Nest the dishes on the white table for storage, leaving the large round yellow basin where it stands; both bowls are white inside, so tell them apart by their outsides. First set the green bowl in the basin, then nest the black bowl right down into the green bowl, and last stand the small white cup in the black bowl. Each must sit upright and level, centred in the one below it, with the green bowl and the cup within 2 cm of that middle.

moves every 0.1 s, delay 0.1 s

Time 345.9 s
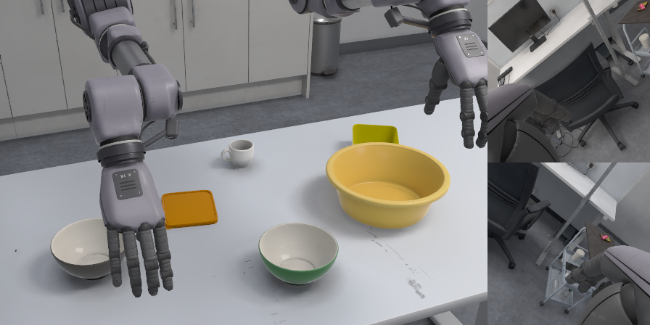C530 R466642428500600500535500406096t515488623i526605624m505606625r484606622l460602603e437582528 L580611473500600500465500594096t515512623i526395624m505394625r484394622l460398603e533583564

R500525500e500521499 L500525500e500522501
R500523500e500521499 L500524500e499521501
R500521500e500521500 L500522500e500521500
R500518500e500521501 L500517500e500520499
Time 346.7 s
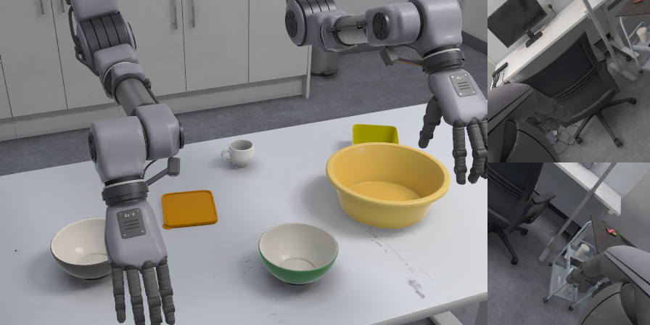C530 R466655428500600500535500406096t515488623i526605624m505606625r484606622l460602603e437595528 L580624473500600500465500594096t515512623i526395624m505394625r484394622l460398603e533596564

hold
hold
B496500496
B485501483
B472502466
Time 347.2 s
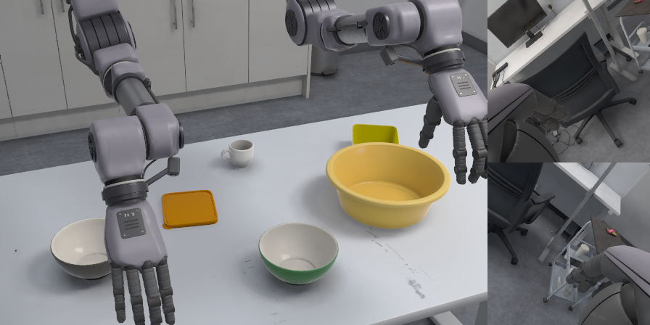C530 R465655429500600499534499406096t515488623i526605624m505606625r484606622l460602603e435595530 L579624473500600500466500594096t515512623i526395624m505394625r484394622l460398603e532596565

B463503456
B465503459
B477502473
hold
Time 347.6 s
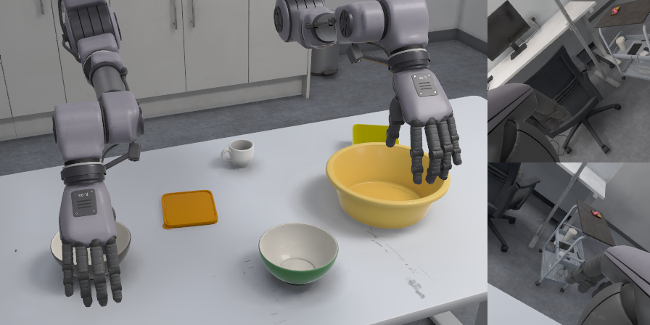C530 R442655445500600500523500403096t515488623i526605624m505606625r484606622l460602603e426595547 L561625475500600500477500597096t515512623i526395624m505394625r484394622l460398603e526596570

hold
hold
hold
hold
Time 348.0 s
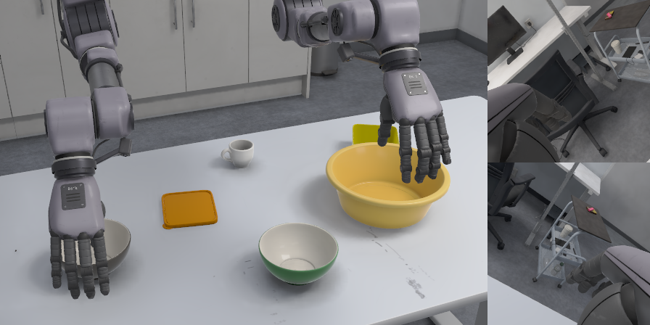C530 R442655444500600500522500403096t515488623i526605624m505606625r484606622l460602603e426595547 L561624474500600500478500597096t515512623i526395624m505394625r484394622l460398603e526596570

hold
L498504501501496501500t500499501i500501501m500502500r500502500l500501501
L496509503502492502500t500495501i500505501m500505500r500505500l501504502
L494514504502490504500t500492501i499508501m500508500r501508500l501506503
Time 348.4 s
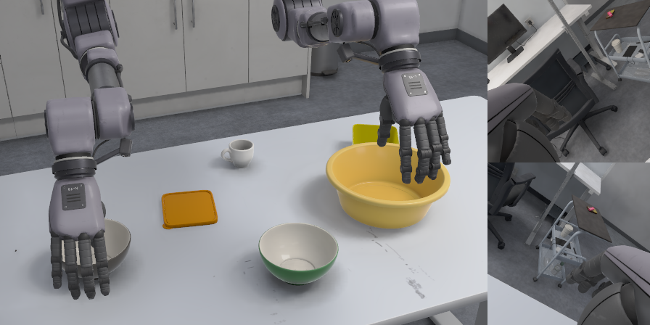C530 R442655444500600500522500403096t515488623i526605624m505606625r484606622l460602603e426595547 L560626475499600501474499596096t515511623i526396625m505395625r484395622l460399604e525596570

L493516504503488504500t500490501i499508500m500510500r501510500l501507503
L492518505503485505500t500490500i500505498m500511500r501510500l501506503
L491519505503484505500t500490500i500503498m500511500r501510500l501506502
L491520506504484505500t500490500i500504499m500511500r501510500l502507502
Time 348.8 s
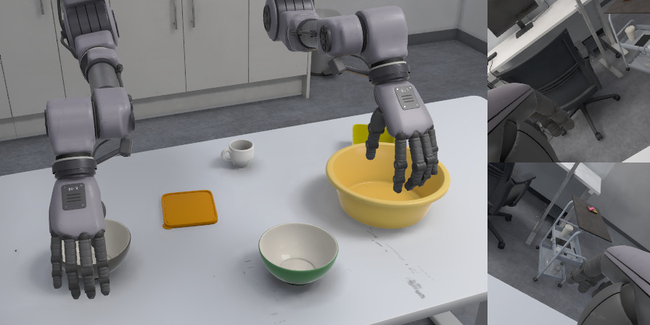C530 R442655444500600500522500403096t515488623i526605624m505606625r484606622l460602603e426595547 L557633477492600504456493589076t515499624i525408626m505408625r485407622l462407607e520597571

L491520506504484505500t500489500i499507500m500510500r501511500l502508502
L491520506504483505500t500489500i499510500m500510500r501511500l502509501
L492520506504484505500t500490500i499511500m500511500r501511500l502510500
L492520506504484505500t500490500i499511500m500511500r501511500l502510500
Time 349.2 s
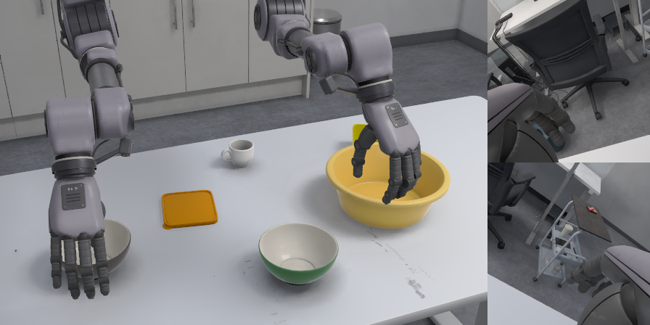C530 R442655444500600500522500403096t515488623i526605624m505606625r484606622l460602603e426595547 L553641479483598507436484575052t515485625i524417625m505421625r486421622l465418610e516597570

L492519506503484505500t500491500i499511500m500505500r500505500l502509500
L491520506503483505500t500493500i499510500m500505500r500505500l501504500
L491520506504484505500t500497500i500505500m500504500r500504500l501504500
L491522506504484505500t500500499i500501500m500501500l501504500
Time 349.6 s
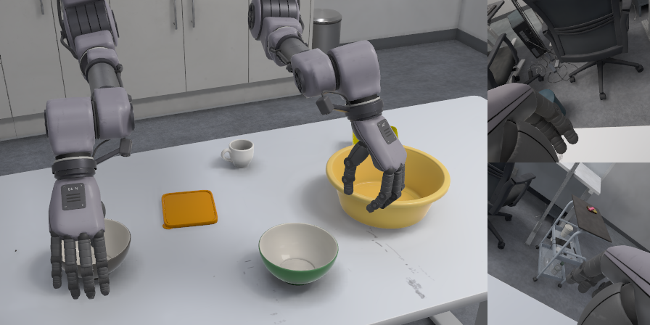C530 R442655444500600500522500403096t515488623i526605624m505606625r484606622l460602603e426595547 L549650482474596506422475557031t515475625i523430625m505430625r487430622l467428610e513597570

L490524507504484506500t500491498i500505499m500503499r500501500
L489527508503485505500t500499500i500502500m500501500l500501500
L488528508503487504500t500497500i500503500m500502500l500501500
L488527508502490503500t500503501i500499500m500500501
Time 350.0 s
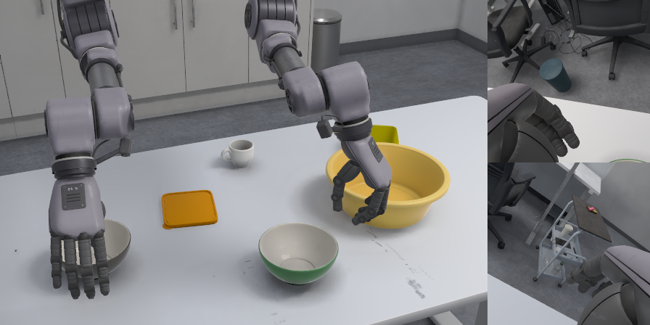C530 R442655444500600500522500403096t515488623i526605624m505606625r484606622l460602603e426595547 L544661485465594504413466536024t515472624i522433625m505433625r487432622l467431610e512596569

L490523506501493502500
L495515504501496501500i500499500
hold
hold
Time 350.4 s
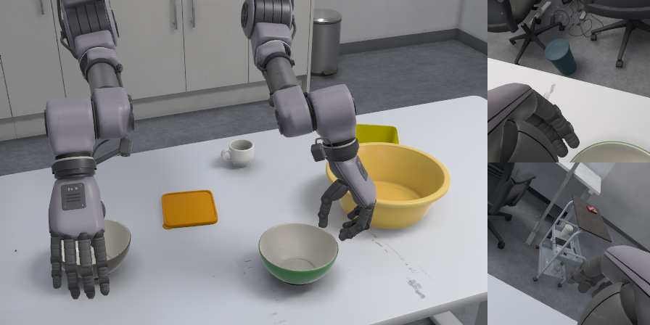C530 R442655444500600500522500403096t515488623i526605624m505606625r484606622l460602603e426595547 L540669487462592503411463528026t515473624i522433625m505433626r487432622l468432610e511596569

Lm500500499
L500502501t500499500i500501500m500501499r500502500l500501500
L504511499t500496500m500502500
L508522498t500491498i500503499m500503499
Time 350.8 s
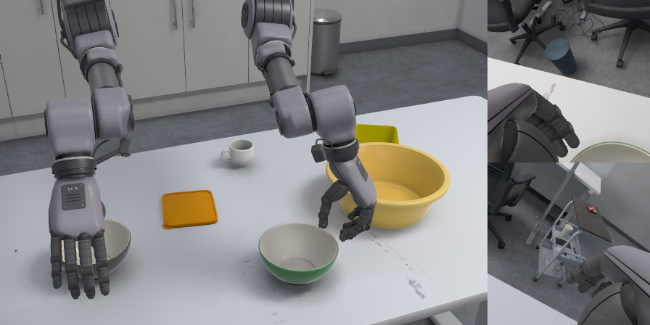C530 R442655444500600500522500403096t515488623i526605624m505606625r484606622l460602603e426595547 L541669487462592503411463528025t515473624i522433625m505433625r487433622l468432610e511596568

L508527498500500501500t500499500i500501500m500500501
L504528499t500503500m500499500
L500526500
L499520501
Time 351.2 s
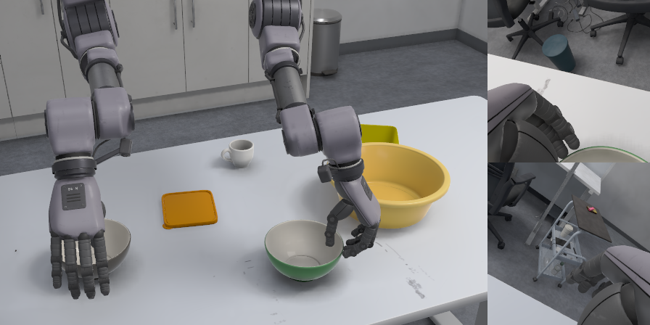C530 R442655444500600500522500403096t515488623i526605624m505606625r484606622l460602603e426595547 L543681487461592503412462528022t515471624i522434625m505434625r488434622l468433610e515593562

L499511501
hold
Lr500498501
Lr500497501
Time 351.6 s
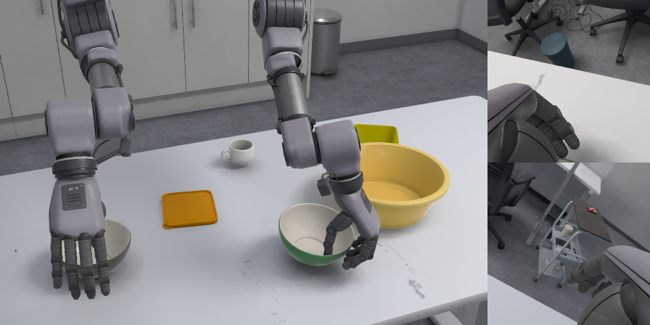C530 R442655444500600500522500403096t515488623i526605624m505606625r484606622l460602603e426595547 L543684487462592503412462528024t515473624i522434625m505434625r488436621l468432610e516593561

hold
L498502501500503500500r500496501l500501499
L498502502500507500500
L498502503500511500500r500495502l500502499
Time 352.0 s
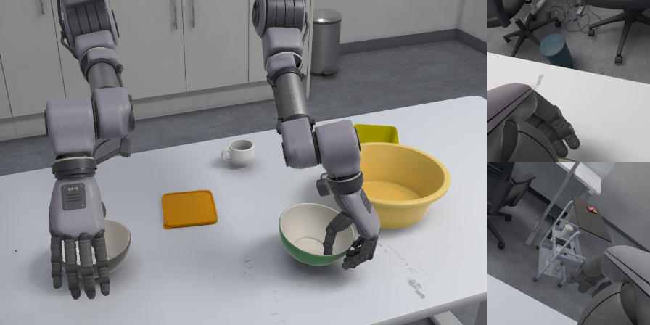C530 R442655444500600500522500403096t515488623i526605624m505606625r484606622l460602603e426595547 L543685487462592505413463532024t515473624i522434625m505434625r488435621l468433609e516593561

L499501503500513500500
L499501503500514500500l500501500
L499501503500514501500
L500500502500515500500r500501499l500499501
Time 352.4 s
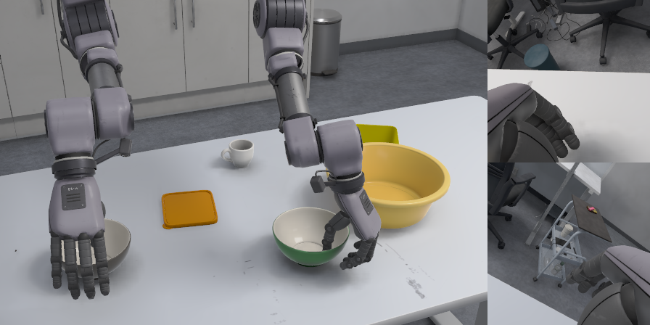C530 R442655444500600500522500403096t515488623i526605624m505606625r484606622l460602603e426595547 L543685488463592513421462548024t515473624i522434625m505434625r487431623l468434609e517594563

L501500502500515500500r500502499
L501500502500515500500r500502499
L501500502500514500500
L500500502500514500500r500501500
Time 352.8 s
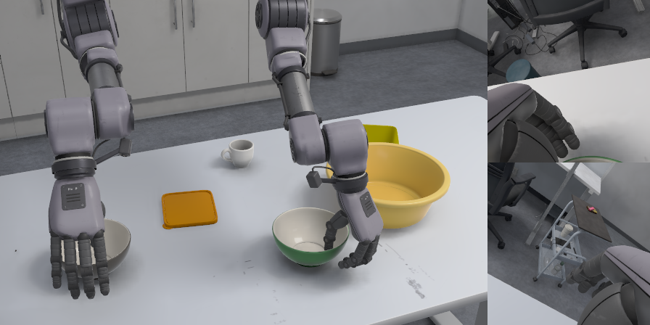C530 R442655444500600500522500403096t515488623i526605624m505606625r484606622l460602603e426595547 L543685489467592520434462565024t515473624i522434625m505434625r487433621l468433609e518594564

L500500502500513500500
L500500502500511500500
L500500501500508500500
L500501501500504500500
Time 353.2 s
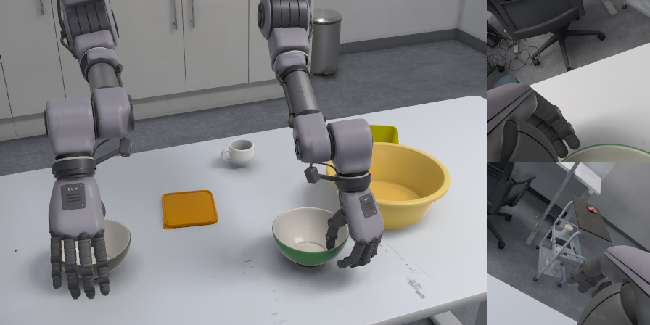C530 R442655444500600500522500403096t515488623i526605624m505606625r484606622l460602603e426595547 L544685490471592525445462575024t515473624i522434625m505434625r488434622l468433609e519594564

L500500500
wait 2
Lt500499500i500501500m500501500r500502500l500502500
Lt500496500i500504500m500504500r500505500l501505500
Ll501505500
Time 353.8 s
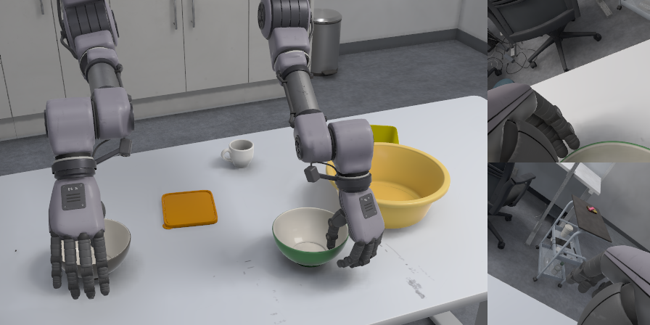C530 R442655444500600500522500403096t515488623i526605624m505606625r484606622l460602603e426595547 L544685490472592526446462575023t515472624i522435625m505435625r488435622l468434609e519594564

Lt500496500i500504500m500505500r500505500l501506500
Lt500497500i500504500m500505500r500505500l501506500
Lt500497500i500505500m500505500r500505500l501506500
Lt500497500i500505500m500505500r500505500l501506500
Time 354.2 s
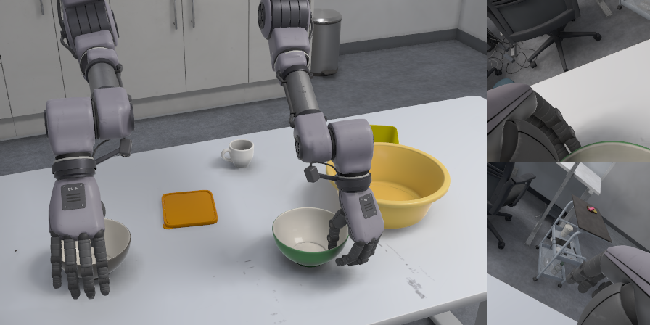C530 R442655444500600500522500403096t515488623i526605624m505606625r484606622l460602603e426595547 L544685490472592526446462575012t515467624i522440625m505441625r488442622l470442610e519594564

Lt500496500i500505500m500505500r500505500l501505500
Lt500496500i500501500m500502500r500505500
Lt500494498i500504498m500501499
Lt502481492i499510495m500504497
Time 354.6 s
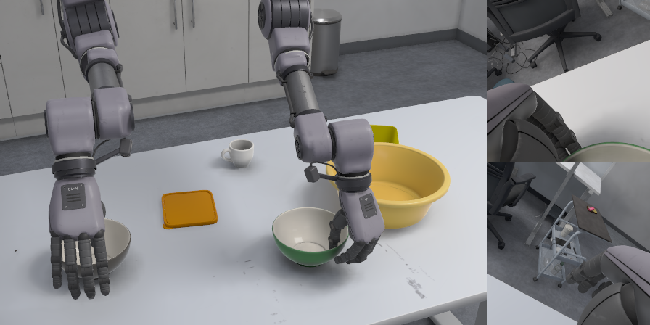C530 R442655444500600500522500403096t515488623i526605624m505606625r484606622l460602603e426595547 L544685490472592526446462575007t515466625i521443626m505444626r489448622l471447610e519594564

Lt504469486i499516493m500508496
L500499500t504468484i499517492m500509495
L501491501i499518493m500510496r500501500l500501500
L502480502
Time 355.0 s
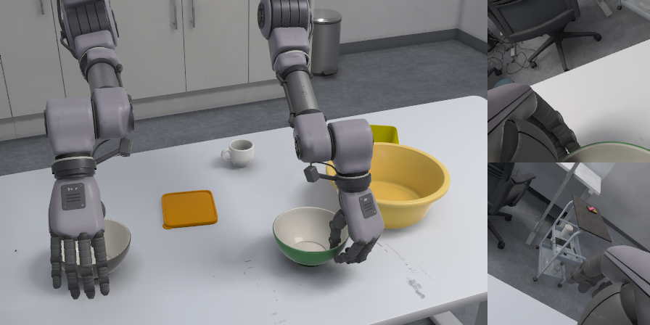C530 R442655444500600500522500403096t515488623i526605624m505606625r484606622l460602603e426595547 L543685491472592526446462575004t515463623i521444625m505444625r489449622l471448610e519595566

L503469502500501501500
L503461502t505468484r500505498
L505453504
L507450507501501501500
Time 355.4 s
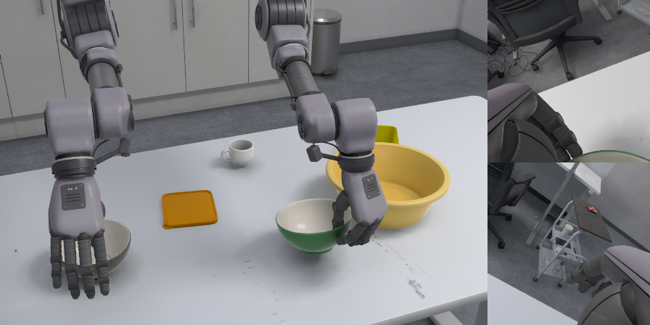C530 R442655444500600500522500403096t515488623i526605624m505606625r484606622l460602603e426595547 L545671492472593525446463576005t514464624i521445625m505445625r489450622l471448610e517598573

L514454515502502501500
L522461523502502501500t506467483r500502499
L530473531502503501500
L534485537502503501500
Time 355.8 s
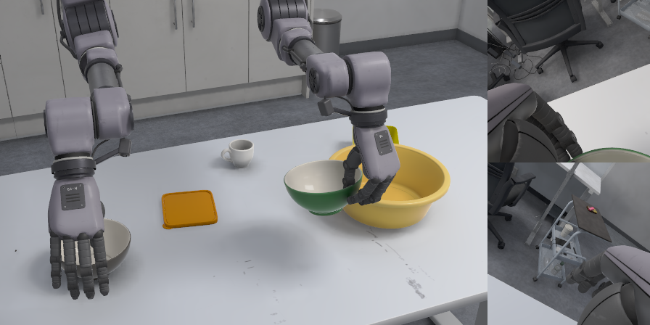C530 R442655444500600500522500403096t515488623i526605624m505606625r484606622l460602603e426595547 L551653499472592526448463577005t515464624i521445625m505445625r489451621l471448610e524600583

L535494539502503502500
L536498540502503502500
L537500540502503501500
L536501540502503501500
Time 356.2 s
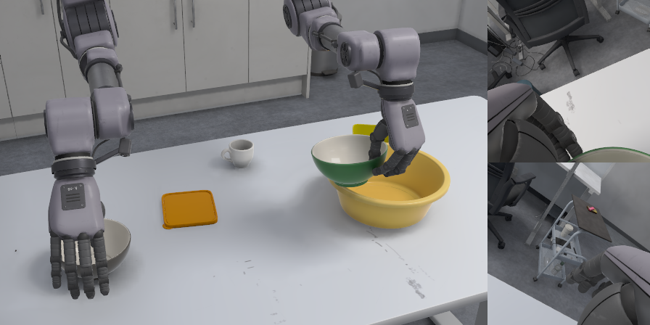C530 R442655444500600500522500403096t515488623i526605624m505606625r484606622l460602603e426595547 L566651516472591529452460579005t515464624i521445625m505445625r489451621l471448610e541599599

L534506538502503502500
L532513536502503501500
L528521531501502501500
L521526524501501501500
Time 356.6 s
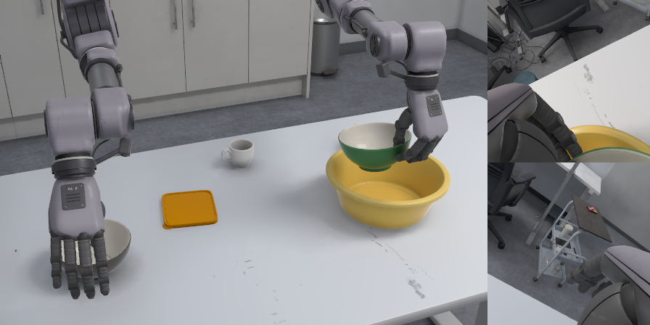C530 R442655444500600500522500403096t515488623i526605624m505606625r484606622l460602603e426595547 L580655532473591532456459580005t515464624i521445625m505445625r489451621l471448610e555593614

L515526515501501501500
L508522509
L504513504
hold
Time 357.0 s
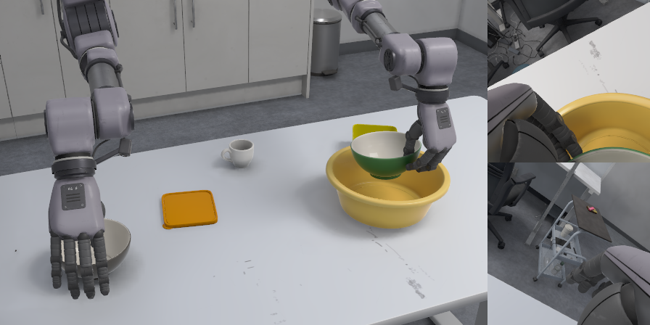C530 R442655444500600500522500403096t515488623i526605624m505606625r484606622l460602603e426595547 L586665539472590533458458580005t515464624i521445625m505445625r489451621l471448610e556592614

hold
hold
L497513498501500500500
L495525498501501499500
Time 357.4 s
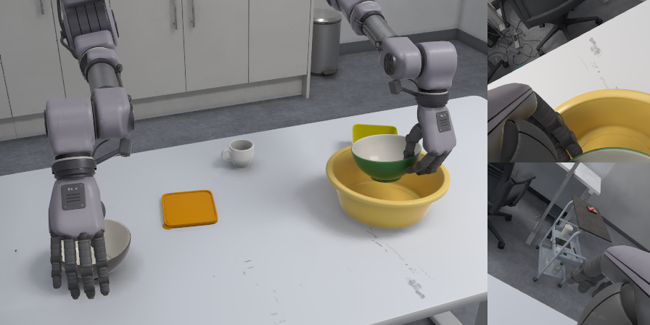C530 R442655444500600500522500403096t515488623i526605624m505606625r484606622l460602603e426595547 L586666539472590533458458580004t515464624i521445625m505445625r489451621l471448610e554593613

L495526498496500497500
L499519501490500495500
L501514502487500493500
L501510501486500492500
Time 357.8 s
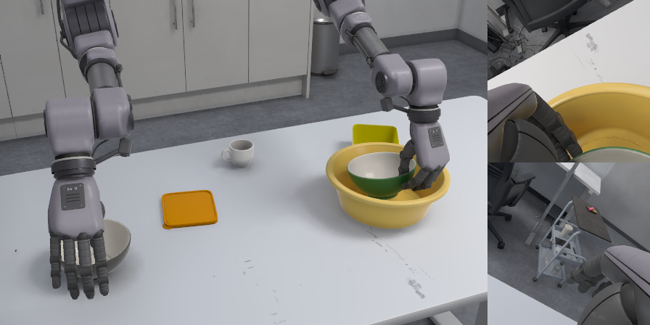C530 R442655444500600500522500403096t515488623i526605624m505606625r484606622l460602603e426595547 L585677538478594524456468584004t515464624i521445625m505445625r489451621l471448610e549595615

L500509498486500492500
L501509498486500493500
L500508499487500494500
L501507499488500494500t506469484i499518491m500511494
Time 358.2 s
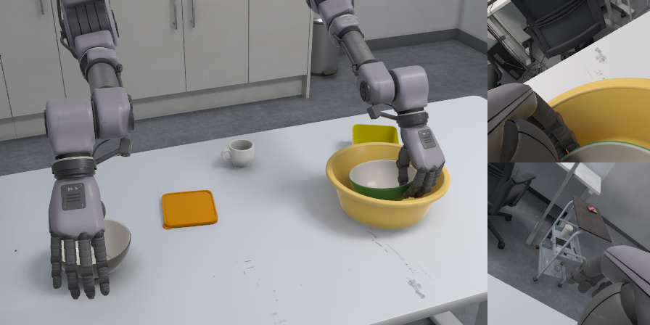C530 R442655444500600500522500403096t515488623i526605624m505606625r484606622l460602603e426595547 L585681537488599504454491588003t515462623i521444626m505445625r489451621l471448610e544596621

L500507500490499495500
L500505499493499496500t505472486i499518492m500513493r500504498l500502500
hold
L500502500499500499500
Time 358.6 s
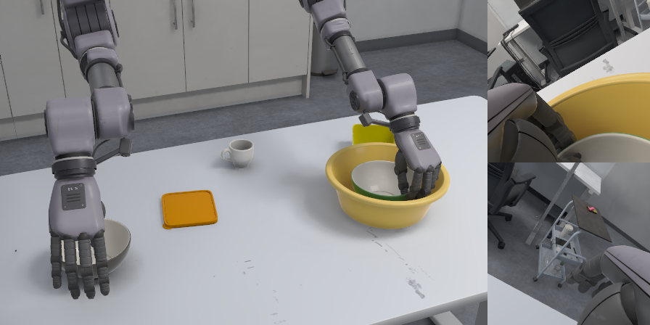C530 R442655444500600500522500403096t515488623i526605624m505606625r484606622l460602603e426595547 L586683536495599491453506588000t516458622i521447625m505445625r489451621l471449610e541596622

hold
hold
R496501510504499500500t500502501i500499501m500498500r500498500l500499501 Lt503479491i499514494m500510495r500503499
R493502521508498501500t500505501i500495501m500495500r500495500l501496502 L500500500500500500500t501493497i500505498m500503498r500501500
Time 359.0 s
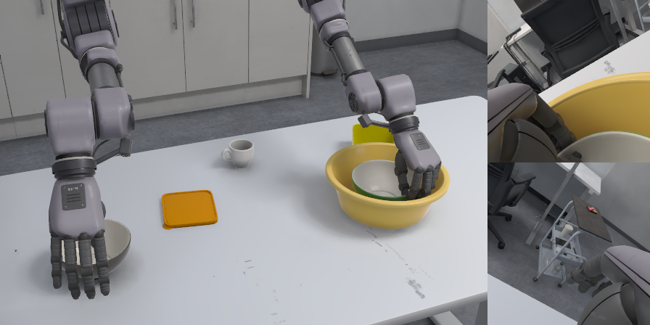C530 R442655445500600500523500403096t515488623i526605624m505606625r484606622l460602603e425596548 L586683536496599490453507588000t516458622i521447625m505445626r489452621l471450610e541597622

R490503530511497501500t500508501i499492501m500492500r501492500l501494503 Lt500500499i500499500m500499500r500499500
R488504535513496501500t500509501i499492500m500490500r501491500l501493503 L500499500t500500499l500499500
R486507540515496501500t500510500i500495499m500489500r501490500l501494503 L500499499t500500499i500499500m500498500r500499500l500498500
R485511542516496501500t500510500i500497498m500489500r501490500l501494502 L500499499t501500500r500498500
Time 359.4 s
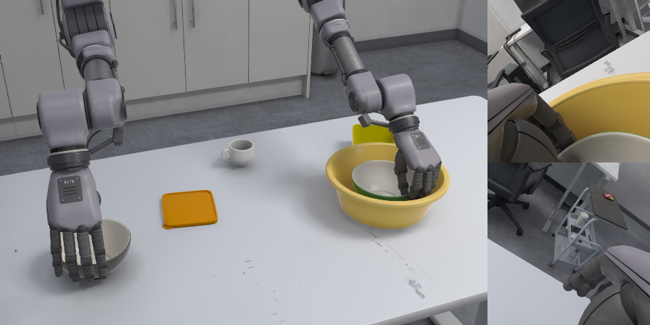C530 R437657459498599517527517405082t515498625i525594627m505596625r485596622l462595607e422598554 L586683536496599490454506588001t515461622i521445625m505445625r489451621l471450610e541596622

R487515538514496501500t500511500i500496499m500489500r501489500l502493502 L501499499t500502500i500497500m500496500r500496500l499496500
R488519533512497500500t500511500i499493500m500490500r501489500l502492502 L500497499t500507501i501493500m500492500r499492500l498492500
R492521524509498500500t500511500i499490500m500490500r501489500l502491501 L500492499t499513502i501489500m500490500r499489500l498488500
R494521517506498500500t500510500i499489500m500489500r501489500l502490500 L500486499501500501500m500492500l497487500
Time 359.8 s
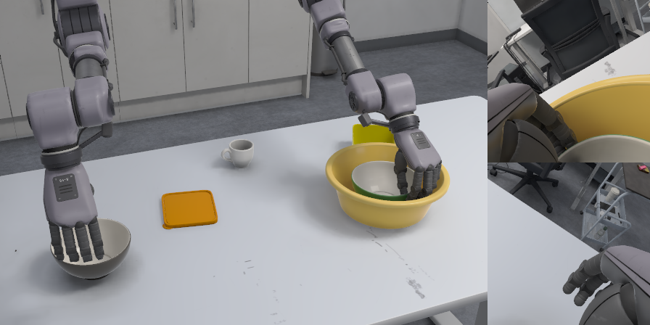C530 R432663475496594535531534412058t515511625i524587626m505582625r486582622l464585609e418600559 L586682535496599490453507588012t516466623i522440625m505438625r488445621l470443609e542596623

R498513508t500509500i499490500m500489500r501490500l502490500 L502476499504500502500t500505501r499490501
Rt500509500i499490500m500493500r500495500l502491500 L502468497506500504500i500498500l499495500
Rt500504500i499490500m500495500r500495500l501496500 L502464497510500506500
Rt500503500i499494500m500496500r500496500l501496500 L501463498513500507500
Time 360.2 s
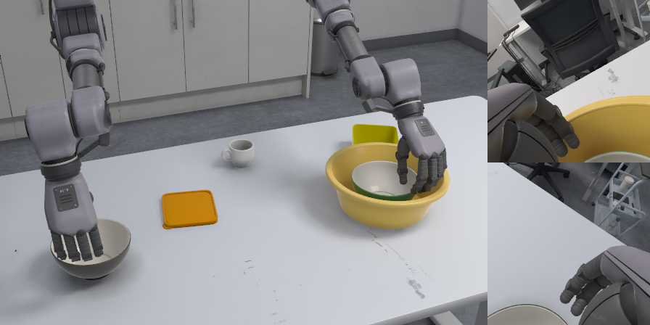C530 R431668478496592538533537413034t515523625i523573626m505570625r487572622l467573610e417600559 L586671535492600497453499588026t515474624i522433625m505432625r487433622l468432610e548593627

Rt500502499i500497499m500499499l501496500 L497463497514502507500
Rt501514497i499493498m500496499 L490464495514504506500
Rt500502500i500498500m500499500l500499500 L480468491510509503500
Rt500505499i500497500m500498500l500499500 L472472486504512499500
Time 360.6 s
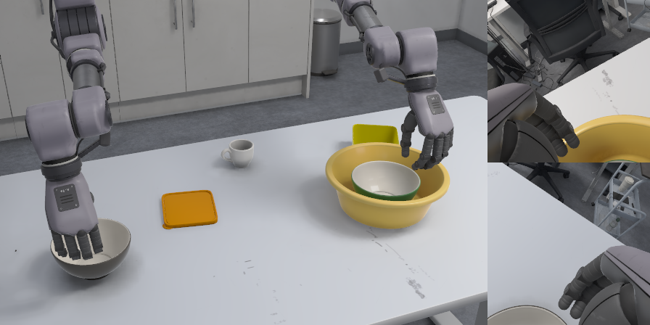C530 R431668478496592538533537413020t516531623i522565624m505566625r487568622l467569610e417600559 L583655534484597517458478588026t515473624i522433625m505432625r487433622l468432610e555590623

Rt499495502i500502501m500501501 L469480486500513496500
Rt499496501 L471486487498512495500
L476490489497510496500
L482493492497508497500
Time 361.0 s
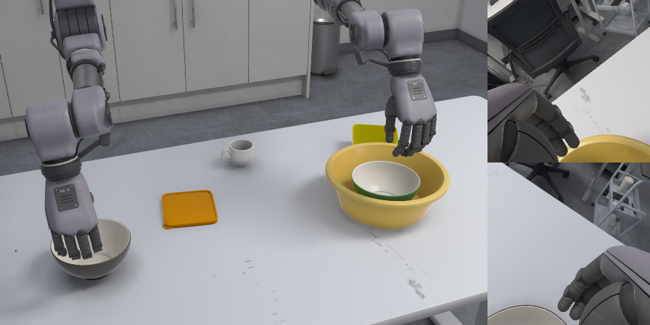C530 R431668478495592538533537413025t515527625i522567625m505567626r487568622l468568610e418600559 L571647528493598519473480594026t515473624i522433625m505432625r487433622l468432610e545596620

L490496495
hold
R500500500
hold
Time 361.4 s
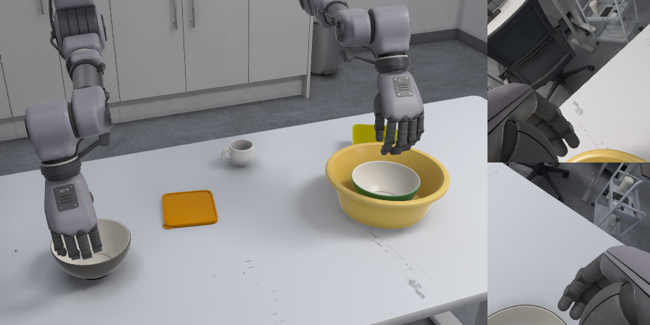C530 R431668478496592538533537413026t515526625i522567626m505567626r487568622l468568610e417600559 L568646527496598517478483596026t515473624i522433625m505432625r487433622l468432610e542597620

R500502500t500502500i500499500m500499500r500498500l500499500
R501511497
R502522494500500501500r500499500
R501528494
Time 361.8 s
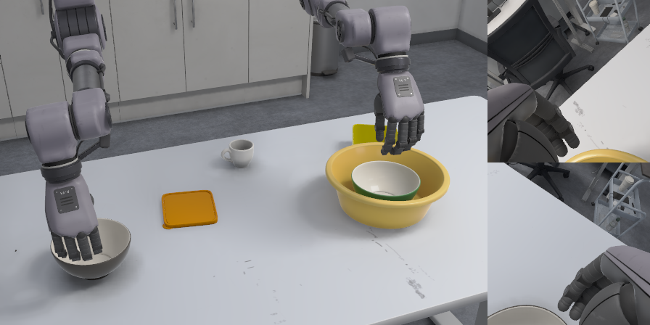C530 R431671477495592538532538413023t515528625i522566626m505566626r488566622l468567610e418600557 L568646527496598517478483596026t515473624i522433625m505432625r487433622l468432610e542597620

R501529497
R500525500
R500519501
R500510501
